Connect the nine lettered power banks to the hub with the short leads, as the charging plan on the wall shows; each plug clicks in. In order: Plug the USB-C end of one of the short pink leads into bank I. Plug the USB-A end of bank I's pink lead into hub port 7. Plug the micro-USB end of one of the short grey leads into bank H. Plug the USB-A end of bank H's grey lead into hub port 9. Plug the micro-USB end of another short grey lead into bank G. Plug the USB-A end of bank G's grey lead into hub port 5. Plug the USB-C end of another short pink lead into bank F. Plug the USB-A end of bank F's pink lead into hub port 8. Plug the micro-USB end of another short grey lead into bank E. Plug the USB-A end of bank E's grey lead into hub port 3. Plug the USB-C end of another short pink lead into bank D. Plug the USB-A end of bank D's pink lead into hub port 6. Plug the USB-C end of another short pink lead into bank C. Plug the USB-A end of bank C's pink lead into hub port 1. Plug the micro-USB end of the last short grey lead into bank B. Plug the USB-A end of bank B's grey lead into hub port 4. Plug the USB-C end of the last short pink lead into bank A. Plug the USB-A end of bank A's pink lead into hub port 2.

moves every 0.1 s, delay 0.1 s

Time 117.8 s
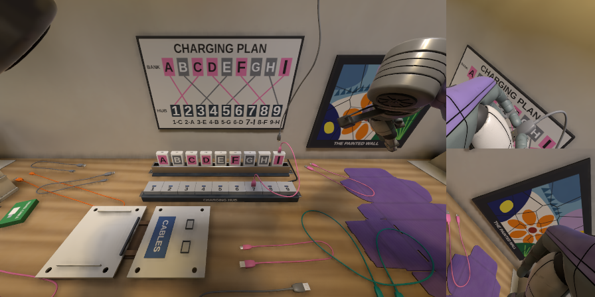C532 R593549332560580492526489596014t515527624i515567626m506544574r490540566e611515259 L526479340561542568575500433004t519467607i518441607m507455563r490457556e450493286 E500533

R498500500
R489499499499500499500
R476498499498500498500
R458496498498500496500
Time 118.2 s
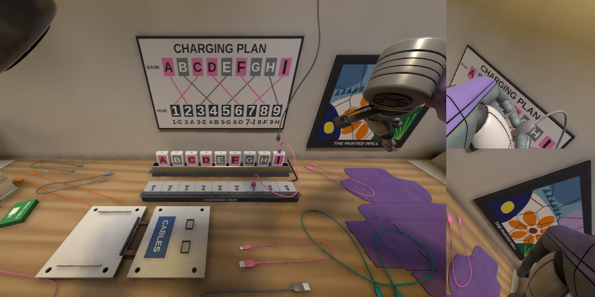C532 R590549332561579492526490596014t515527624i515567626m506544574r490540566e610515260 L526479340561542568575500433004t519467607i518441607m507455563r490457556e450493286 E500533

R443495497497501495500e464480536
R436494497496501494500e453477540
R435493497496501493500e448479538 Lt499492496
R433494497495500494500e441475533
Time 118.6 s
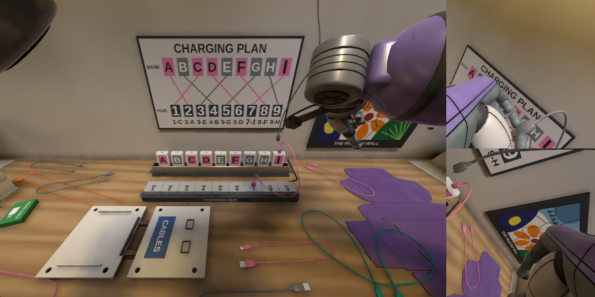C532 R571547331565575488527492596014t515527624i515567626m506544574r490540566e597507272 L526479340561542568575500433004t519467607i518441607m507455563r490457556e450493285 E500533

R434494497495500494500e435471525
R436494498496501494500e432472518
R441496501497501495500e434481513
R451497511498500496500e444492511
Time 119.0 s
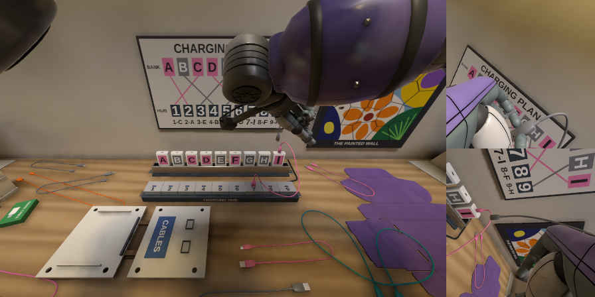C532 R541544329573567483527495596014t515527624i515567626m506544574r490540566e571497284 L526479340561542568575500433004t517467606i518441607m507455563r490457556e450493286 E500533

R464500522e456503511
R475503530499500500500e465510511
R479504535e468513510
R482504537500499500500
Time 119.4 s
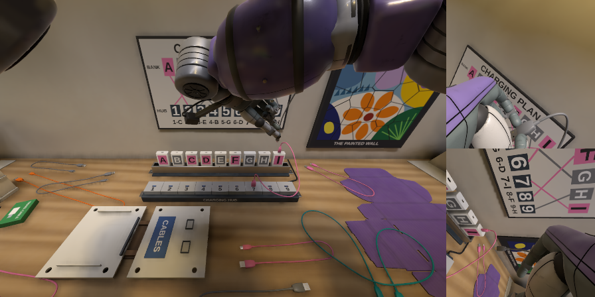C532 R528544337574564481527496596014t515527624i515567626m506544574r490540566e550497288 L526479340561542568575500433004t517467606i518441607m507455563r490457556e450493286 E500533

R483503535
R487503529
R491503521
R497501511
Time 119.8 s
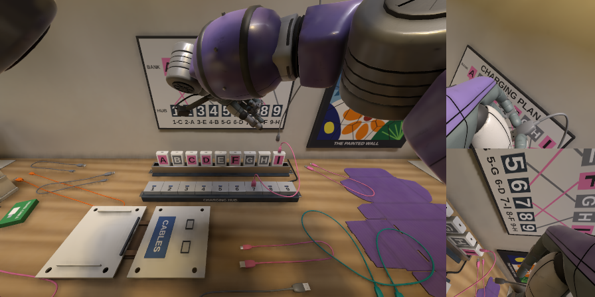C532 R520545351574564481527497596014t515527624i515567626m506544574r490540566e538503291 L526479340561542568575500433004t517467606i518441607m507455563r490457556e450493285 E500533

R500501504
hold
R500500500
R500500501500501500500t500501500i500499500
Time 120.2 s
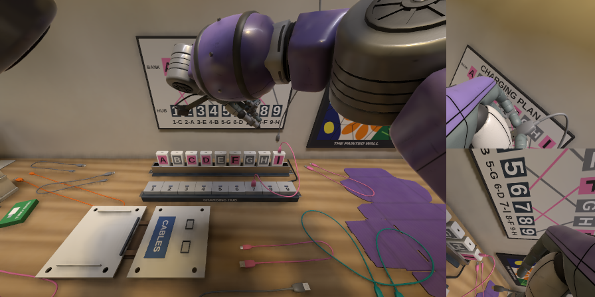C532 R520545353574564482527497596014t515527624i515567626m506544574r490540566e536505292 L526479340561542568575500433004t517467606i518441607m507455563r490457556e450493286 E500533

R504502502501504499500e498510505
R509505505502509498500e496518507
R516509509502516498500e489528509
R519511511503521497500e478531506
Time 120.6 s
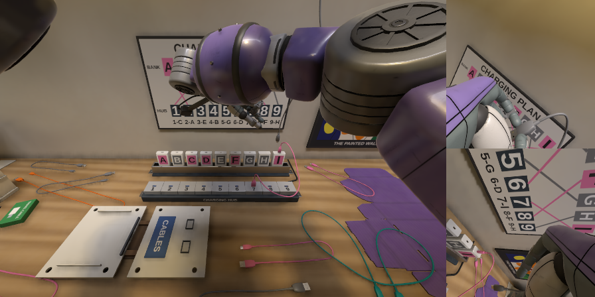C532 R522547354573564476535494594013t515528624i515566626m506544574r490540566e535509293 L526479340561542568575500433004t517467606i518441607m507455563r490457556e450493286 E500533

R519512509502520497500
R515509507502516497500
R514507506502514497500i500499500
R513509504502511497500
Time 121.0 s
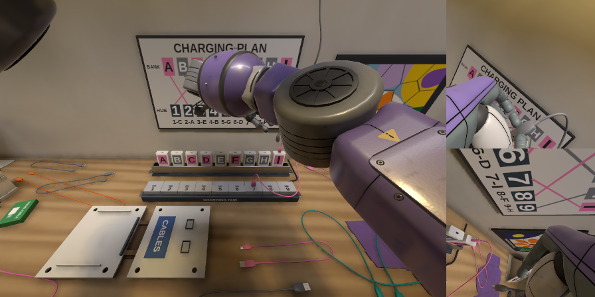C532 R529551357567562459558490581012t515528624i515566626m506544574r490540566e525520295 L526479340561542568575500433004t517467606i518441607m507455563r490457556e450493285 E500533

R514510500502508498500
R512509499502504499500
R512509496501502499500e527485507 Le499500500
R509509494e524482503
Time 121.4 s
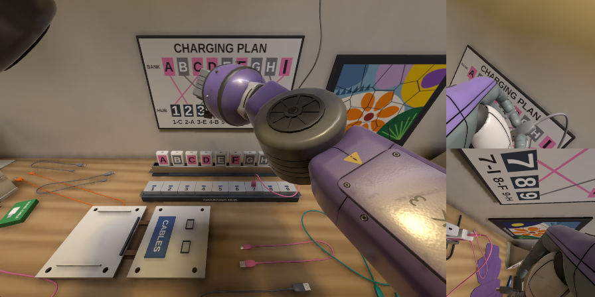C532 R534554357564562454566487574012t515528624i515566626m506543574r490540566e521527295 L526479340561542568575500433004t517467606i518441607m507455563r490457556e450493285 E500533

R508507494e518488504
R504504496
hold
hold
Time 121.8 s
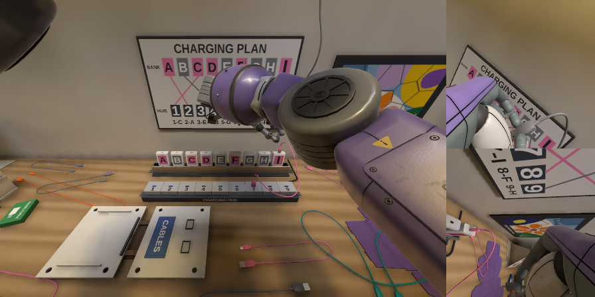C532 R537557355564561454566487574012t515528624i515566626m506543574r490540566e529522296 L526480340561542568575500433004t517467606i518441607m507455563r490457556e450493286 E500533

hold
R499500499
R499499498t500503500i500496500
Rt500505500i500494500
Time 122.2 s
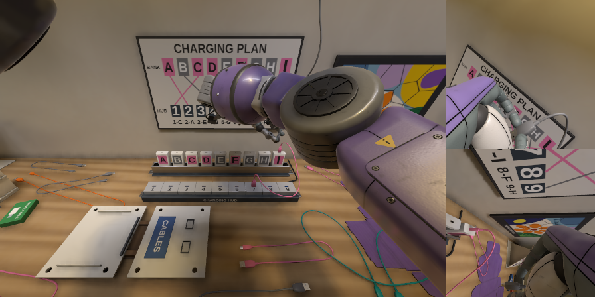C532 R536557355564562454566487574012t515528624i515566626m506543574r490540566e529522296 L526480340561542568575500433004t517467606i518441607m507455563r490457556e450493286 E500533

Ri501494500
Rt500505500i501493500
Rt500505500i501494500
Ri500494500
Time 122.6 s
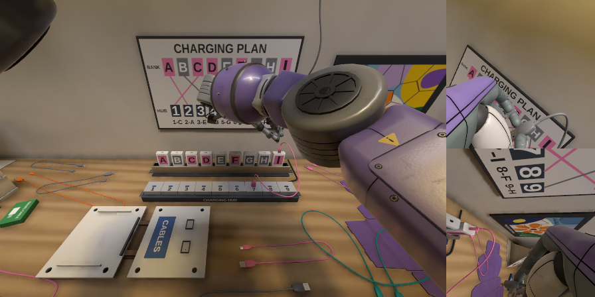C532 R536557355564562454566487574003t515533624i516558626m506543574r490540566e529521296 L526480340561542568575500433004t517467606i518441607m507455563r490457556e450493286 E500533

Rt499505500i500493499
Rt499505500
Rt500503499
Rt501508497i501492497m500500498r500500498
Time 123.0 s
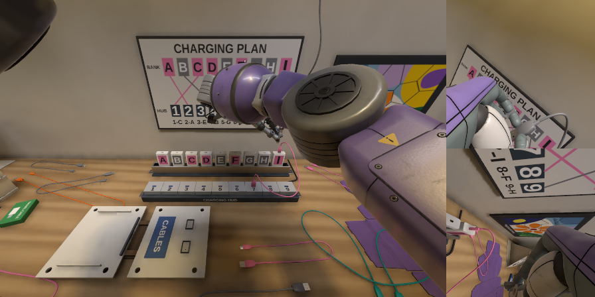C532 R536557355564562454566487574000t515536625i516554626m506543574r490540566e529521296 L526480340561542568575500433004t517467606i518441607m507455563r490457556e450493286 E500533

Rt502512495i502488495m500500497r500500497
Ri502488495m500500497
Rt502513496i502488496m500500497r500500497
Rm500500497r500500497
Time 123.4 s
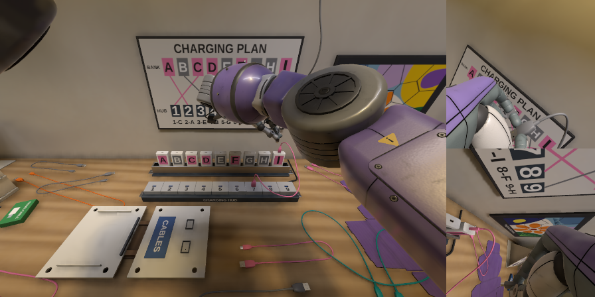C532 R536557355564562454566487574000t515537624i516553626m506544571r490540564e529521296 L526480340561542568575500433004t517467606i518441607m507455563r490457556e450493286 E500533

Rm500500497
Ri502487495m500500497r500500497
hold
R500501501t502512496m500500497r500501497 L500501501
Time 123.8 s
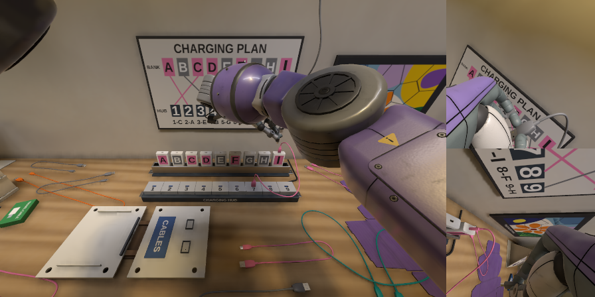C532 R536557355564562454566487574000t515537624i516553626m506544567r490540560e529521296 L526480340561542568575500433004t517467606i518441607m507455563r490457556e450493286 E500533

R499504504500496500500 L499505503
R498508509500490501500m500500497r500501498 L497510507
R498512517500482501500e520500503 L495518513
R499516522501477501500m500501498r500501498 L494524518
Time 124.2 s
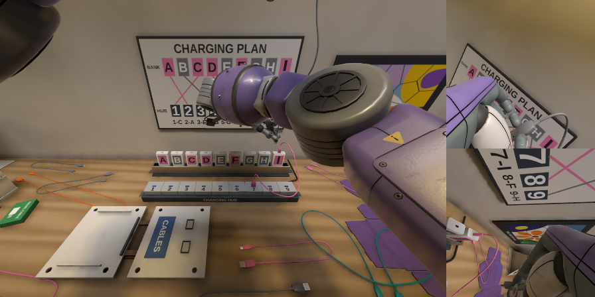C532 R536559357567562460559488579000t515537624i516553626m506544564r490541557e531521296 L526482342561542568575500433004t517467606i518441607m507455563r490457556e449494286 E500533

R498520525501473501500 L494528521
R498519525501473502500 L494526520
R499520525500473502500 L493527520e490515507
R499520525501474502500 L493528520
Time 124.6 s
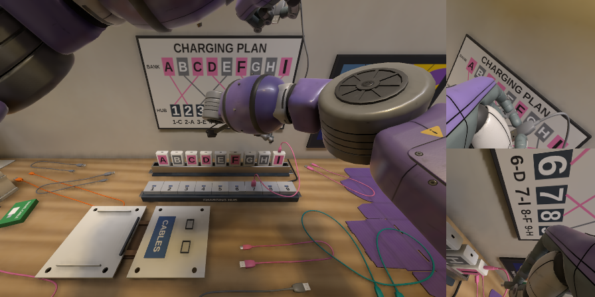C532 R535566369576563487527488596000t515537624i516553626m506545563r490542556e541521297 L523493350561542568575500433004t517467606i518441607m507455563r490457556e445501290 E500533

R500520520501478501500e525509502 L493528520
R500520514500484501500e520512502 L493528520
R501519507500491501500 L493528520
R500516503 L494526519
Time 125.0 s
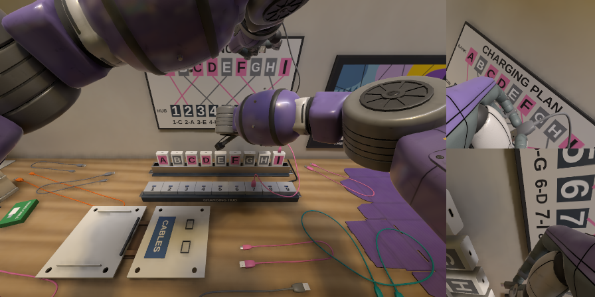C532 R535575377576564508500488599000t515537624i516553626m506545563r490542556e550524298 L520505358561542568575500433004t517467606i518441607m507455563r490457556e441508293 E500533

R500513500 L495521515
R500509500 L496514510
R500505500 L498507505
hold
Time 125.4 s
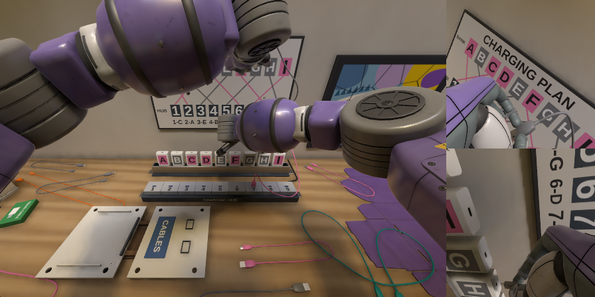C532 R535579377576564509498487599000t515537624i516553626m506545563r490542556e551527298 L518512363561542568575500433004t517467606i518441607m507455563r490457556e440514295 E500533

R500500500
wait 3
R501501500
R501502500
R501503500
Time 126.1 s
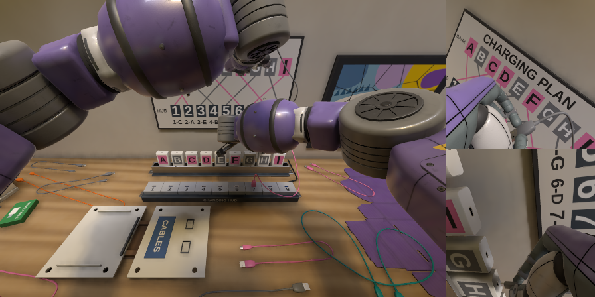C532 R535580377576564509499487599000t515537624i516553626m506545563r490542556e551527299 L518513364561542568575500433004t517467606i518441607m507455563r490457556e440515295 E500533

R500502500
R500502500
R500503500
R500503500
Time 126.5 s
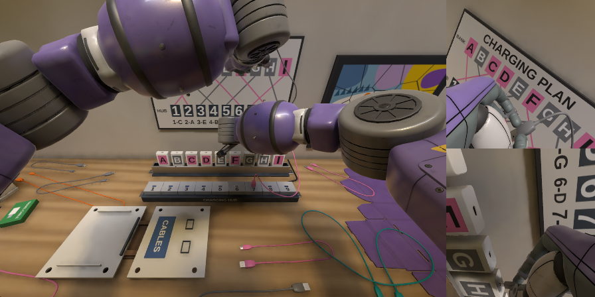C532 R535581377576564509499487599000t515537624i516553626m506545563r490542556e551528299 L518513364561542568575500433004t517467606i518441607m507455563r490457556e440515295 E500533

Lt502492496i502509495
hold
hold
hold
